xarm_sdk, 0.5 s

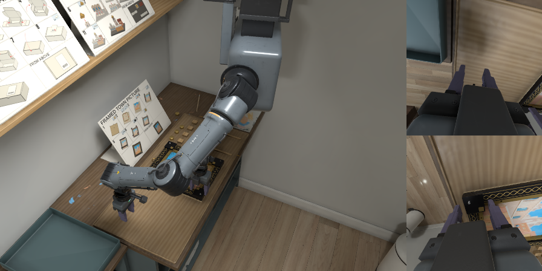R 175 152 65, 0 1 -100, 96 -29 0, 62. L 451 364 104, 0 0 -100, -30 -95 0, 42. Base. Camera 29 1192 1370, 9 -73 -68, -99 -15 2
right.set_servo_cartesian([174.6, 151.9, 65.1, -179.9, -0.3, 73.2])
right.set_gripper_position(565)
left.set_servo_cartesian([451.2, 364.3, 104.1, 179.9, -0.1, -17.4])
left.set_gripper_position(381)
base.move(0.0, 0.0, 0.0)

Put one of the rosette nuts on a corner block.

right.set_servo_cartesian([174.5, 152.0, 79.3, -180.0, -0.2, 73.2])
left.set_servo_cartesian([451.2, 364.4, 104.1, 180.0, -0.1, -17.4])
